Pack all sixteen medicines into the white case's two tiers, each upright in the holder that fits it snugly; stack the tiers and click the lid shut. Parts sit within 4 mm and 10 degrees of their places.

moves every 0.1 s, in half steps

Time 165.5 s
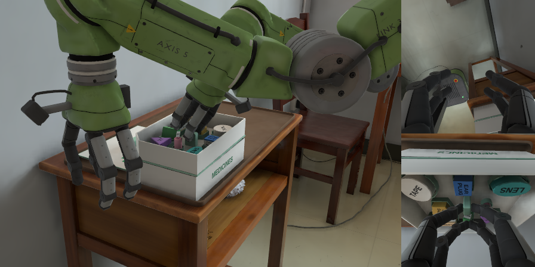C522 R492573446458588523454502411007t518487646i518510646m482505645r482496644e587540458 L465565374500600500435500576064t518540647i518460647m482460646r482540646e539525378

Rt500508497i500488495m500489495r500511495
R503500501t500499500i500500501m500501500r500499500
Rt500499500i500501500
Rt500499500i500501500m500501500r500499500
Rt500499499i500502499m500501499r500499499
Rt500498499m500501499r500498499
hold
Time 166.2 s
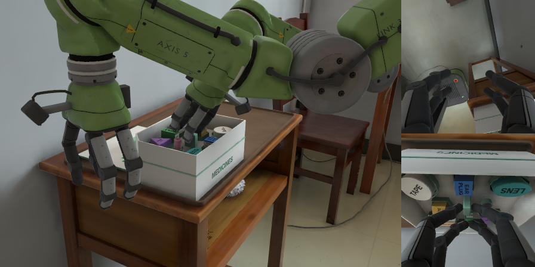C522 R492573446459588523454502411014t519484646i518514646m482509645r482493645e587540458 L465565374500600500435500576064t518540647i518460647m482460646r482540646e539525378

Ri500501500m500501500r500499500
Rt500501501m500505501r500495501
Ri500502501m500506501r500493502
Rm500506501r500493502
Rr500495501
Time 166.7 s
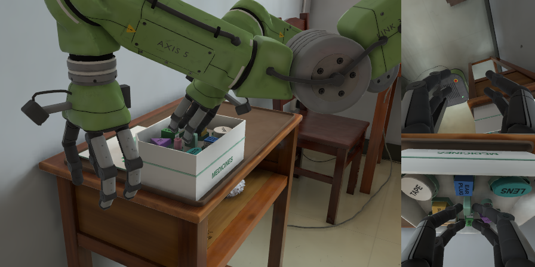C522 R492573446459588523454502411016t519484646i518516646m482515646r482486646e587540458 L465565374500600500435500576064t518540647i518460647m482460646r482540646e539525378

R503496501 L503496501
R503484501i500501500e500500500 L502484510e501484502
R504468505e490498497 L502472523500498500500t500497500i500503500m500503501r500497501e499474504
R508454523499500496500e493500498 L501468544500496500500t500492500i500508500m500508501r500492501e499470509
R514448544495500493500e488494509 L499470568500492500500t500488500i500512500m500512500r500488500e497470514
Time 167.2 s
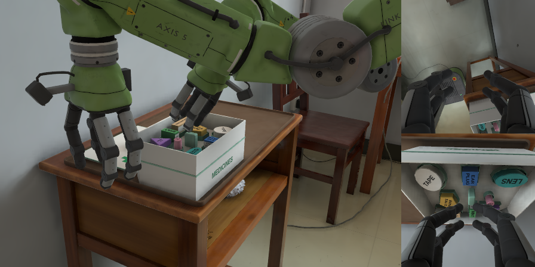C522 R493566449460589523455502411017t519484646i518516647m482516646r482484646e586540458 L465560381500600500433500574054t518534647i518465647m482465647r482535647e539520379

R522450571494500489500e494496506 L498476594500490500500t500488500i500512500m500512500r500488500e492478520
R528456594493500486500e495500510 L498482611500490500500t500488500i500512500m500512500r500487500e485484524
R531466608492500484500e492502514 L497490620500488500500t500498499i500503499m500503499r500497499e479490531
R534472615492502484500e491498516 L496498625501488502500t500493498i500510497m500510497r500490497e474498535
R535480619491502482500 L495504627503488501500t500496500i500505500m500504500r500496500
